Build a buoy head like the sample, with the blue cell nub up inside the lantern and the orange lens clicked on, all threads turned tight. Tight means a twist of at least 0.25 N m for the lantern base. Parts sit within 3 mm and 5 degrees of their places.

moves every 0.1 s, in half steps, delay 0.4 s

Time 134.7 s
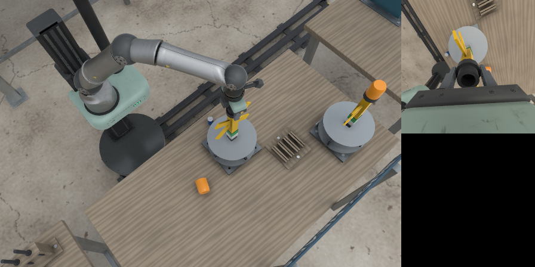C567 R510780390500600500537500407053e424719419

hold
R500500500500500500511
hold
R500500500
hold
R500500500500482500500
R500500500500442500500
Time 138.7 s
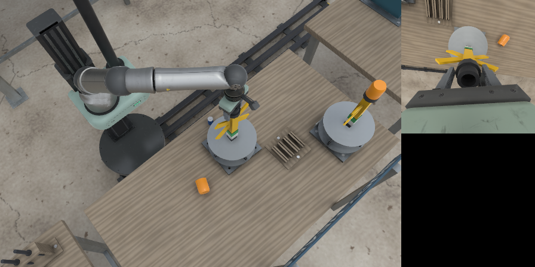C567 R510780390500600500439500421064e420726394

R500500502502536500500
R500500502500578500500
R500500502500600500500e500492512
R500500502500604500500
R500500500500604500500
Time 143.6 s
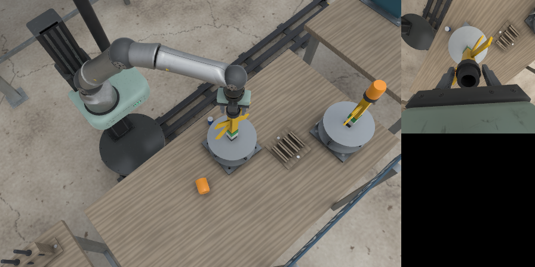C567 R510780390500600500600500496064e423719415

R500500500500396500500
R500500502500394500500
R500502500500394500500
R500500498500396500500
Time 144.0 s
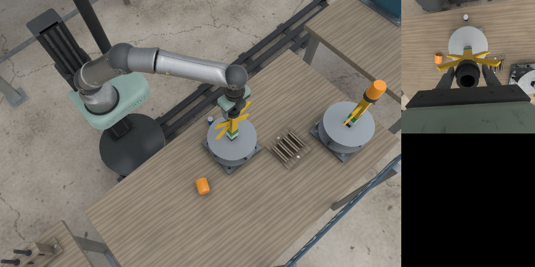C567 R511780390500600500572500569064e422720410

R500500500500396500500
R500500500500396500500
R500500500500396500500
R500500500500396502500e499510476
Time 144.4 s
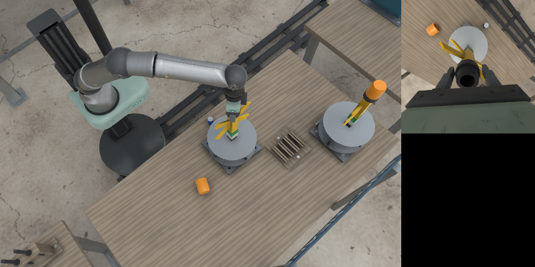C567 R510781390500600500500500600064e421720407

R500500500500394502500
R500500500500394500500
R500500500500396500500
R500500500500396500500
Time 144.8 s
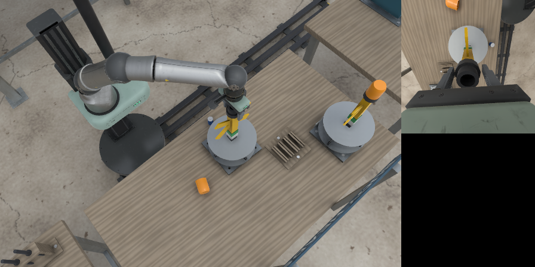C567 R511780390500600500428500569064e421722403

R500500500500396500500
R498500500500412500500
R500500500500454500500
R500500500500486500500
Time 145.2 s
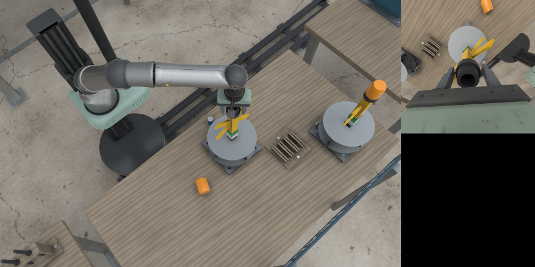C567 R510780390500600500400500496064e420724398

R500500500
hold
R500500500500502500486
hold
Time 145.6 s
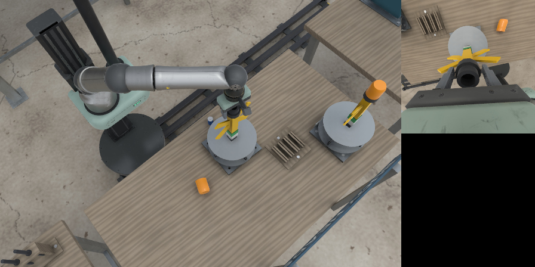C567 R510780390500600500415500448064e420725395

hold
hold
R500500500500504500500
R500500500500536500500
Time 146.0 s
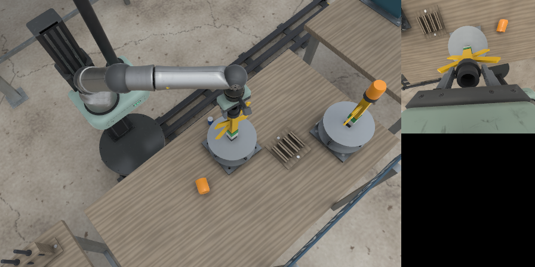C567 R510780390500600500415500448053e420725395

R500500500500578500500
R500500500500600500500
R500500500500606500500e500494514
R500500500500606500500
R500500500500606500500
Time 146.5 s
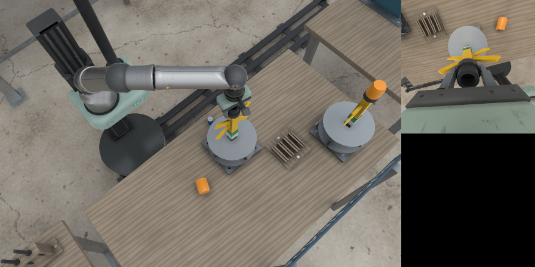C567 R510780390500600500409500458053e420725396

R498500500500606500500
R498500500500604500500
R498500500498604500500
R498500500498606500500
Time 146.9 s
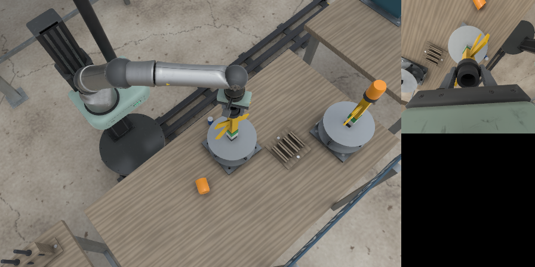C567 R511780390500600500406500535053e421723400

R498500500498606500500
R498500500498606500500
R498500502498606500500
R498500502498604500500
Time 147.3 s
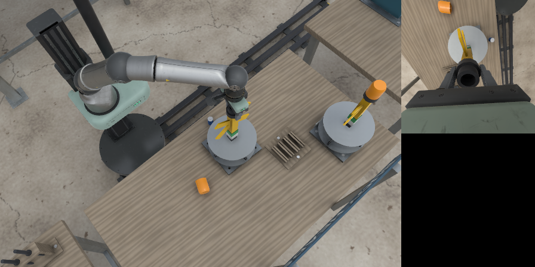C567 R511781390500600501460499592053e421722404

R498500502498604500500
R498500502498606500500
R498500502500606500500
R499500504500604500500
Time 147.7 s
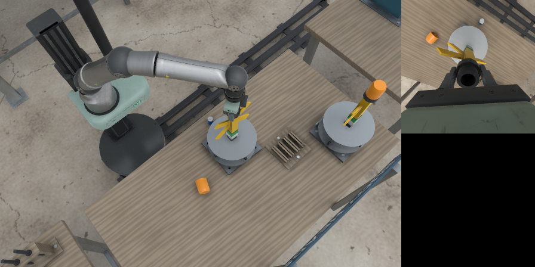C567 R511781390500600501540499592053e422720408

R499500504500604502500
R499500504500606502500e504500512
R501500504500606500500
R501500504500604500500
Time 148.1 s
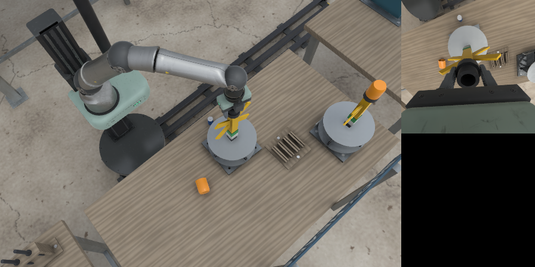C567 R511781390501600500594499535053e423719412

R501500504500604500500
R501500504500606500500
R500500502500606500500
R500500502500602500500
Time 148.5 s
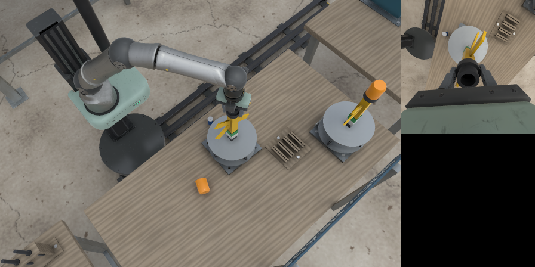C567 R510781390500600500590500456053e423719415

R500500502500568500500
R502500502500526500500
hold
hold
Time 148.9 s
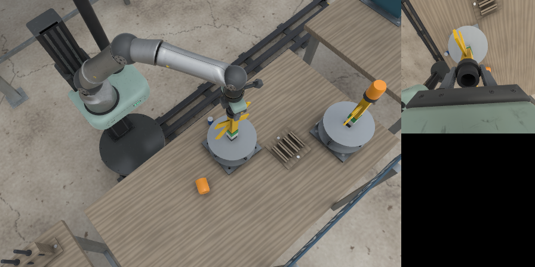C567 R510781390500600500530500405053e425719419

R502500502500500500511
hold
hold
hold
